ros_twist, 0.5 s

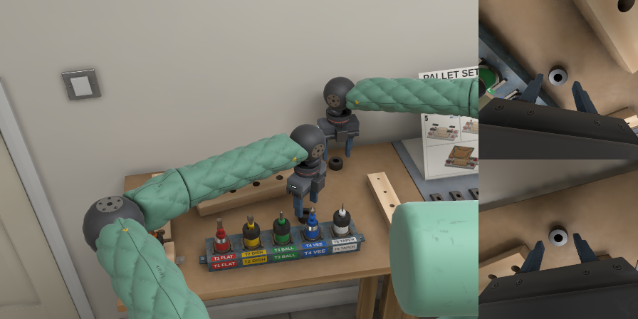R 926 -276 47, 0 0 -100, -20 -98 0, 57. L 761 -106 50, 0 0 -100, 51 -86 0, 58. Base. Camera -167 324 1041, 75 -21 -63, -32 -95 -7

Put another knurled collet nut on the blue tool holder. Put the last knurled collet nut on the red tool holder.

right_twist: {linear: {x: 0.000, y: 0.000, z: 0.000}, angular: {x: 0.00, y: 0.00, z: 0.00}}
right_gripper: {position: 0.058}
left_twist: {linear: {x: 0.000, y: 0.000, z: -0.001}, angular: {x: 0.00, y: 0.00, z: 0.00}}
left_gripper: {position: 0.058}
cmd_vel: {linear: {x: 0.000, y: 0.000}, angular: {z: 0.000}}
